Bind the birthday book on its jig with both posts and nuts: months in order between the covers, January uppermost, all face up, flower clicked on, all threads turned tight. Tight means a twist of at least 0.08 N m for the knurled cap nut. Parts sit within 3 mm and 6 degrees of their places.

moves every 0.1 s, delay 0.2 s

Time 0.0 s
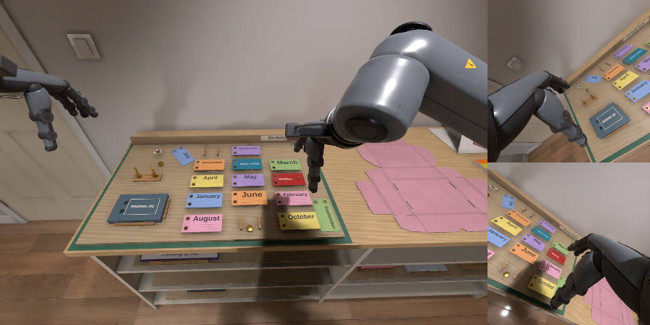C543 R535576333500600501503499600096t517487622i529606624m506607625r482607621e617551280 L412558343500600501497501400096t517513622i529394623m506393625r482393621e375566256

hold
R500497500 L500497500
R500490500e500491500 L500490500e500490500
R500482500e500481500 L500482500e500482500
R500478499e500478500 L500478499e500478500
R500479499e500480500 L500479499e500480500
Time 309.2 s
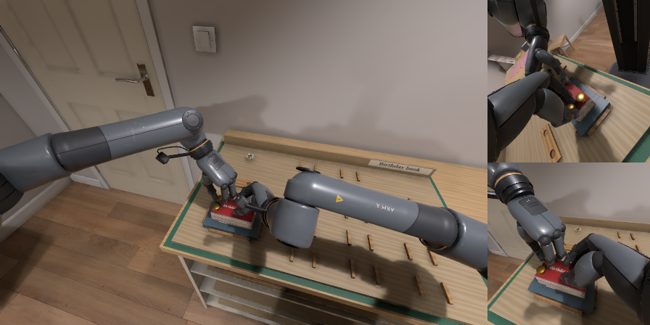C543 R497617335441579516526500597014t517532624i525562624m506562625r487540566e607581282 L484617343500600500416500554010t522468624i525441625m506443624r487460559e401557300

Lt495482494m500507497r500499499
hold
Lt496485495i499508497m500506497
Lt499494499i500503499m500502499
Lt501500500i500499500m500500499r500501501
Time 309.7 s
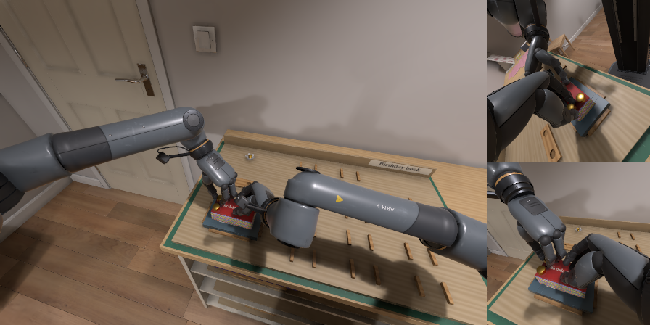C543 R497617335441579516526500597014t517532624i525562624m506562624r487540566e607581283 L484617343500600500416500554010t520469623i525441624m506443624r487458557e402557301

Lt501501500i500499500m500499500
Lt500501500i500498500m500498500
Lt500502500i500498500m500498500
Lt499504500i501494500m500494500r500500501
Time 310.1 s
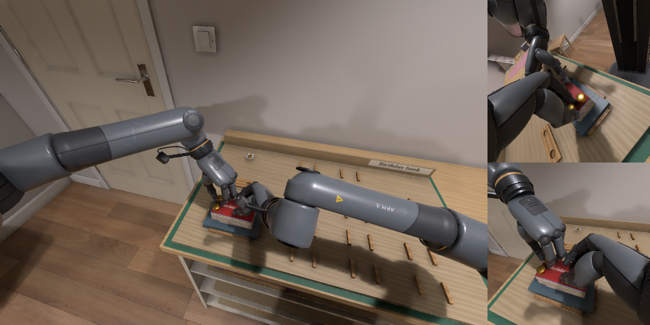C543 R497617335441579516526500597014t517532624i525562624m506562624r487540566e607581283 L484617343500600500416500554013t521471624i525440625m506442624r487459558e402557301

Lt497505500m500491500r500501504
Lt497503500m500493500r500501506
Lt497500500r500501506
L500499500t498498500i500499500m500497501r500500505
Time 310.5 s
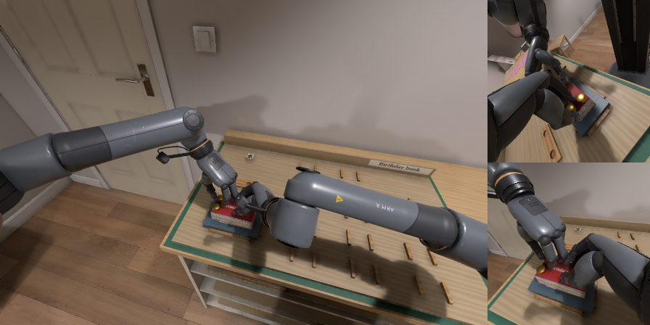C543 R497617335441579516526500597014t517532624i525562624m506562624r487540566e607581283 L484617343500600500416500555022t520474624i525435624m506437624r487459559e402557301

R502498500 L501494500m500497501
R504493499 L500487500m500496501
R506487500m500500501 L495483500500498500500m500498501
R508484500499500498500m500498499 L489481499500495500500m500501500
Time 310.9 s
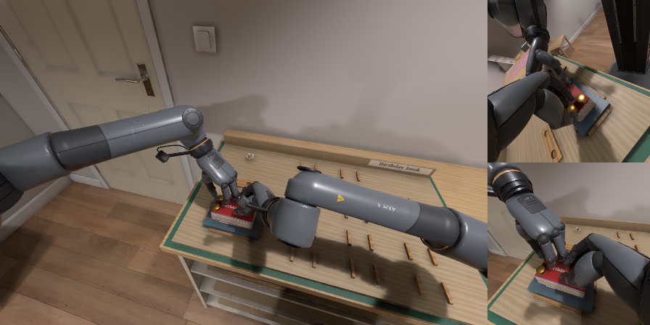C543 R498616334441579516526500597014t517532624i525562624m506563625r487540566e608580282 L484616343500600500416500555024t517474624i525433625m506433624r487460566e402556301

R508486502498500492500 L484485497500489500500
R507489504497500487500 L481490497500484500500
R506491505496500485500 L480494498500482500500e480487478
R507492506495499484500 L481494499500482500500
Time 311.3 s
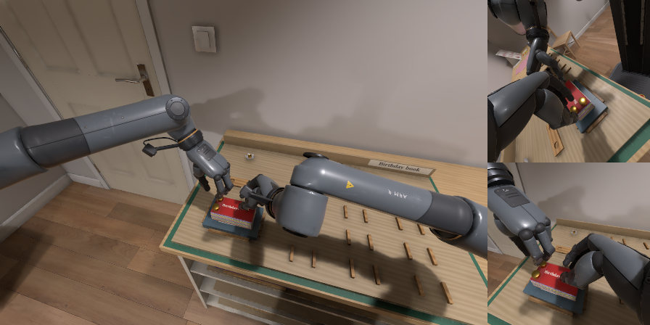C543 R502610335447584515526500596014t517532624i525562624m506563625r487540566e609576284 L479608342500600500410500544024t517474624i525433625m506433625r487460566e397553297

R508492505495499485500 L483494498500483500500
R507492504496500487500 L483494497500484500500
R506493504498500490500 L485495497500488500500
R504495503499500494500 L489496498500492500500
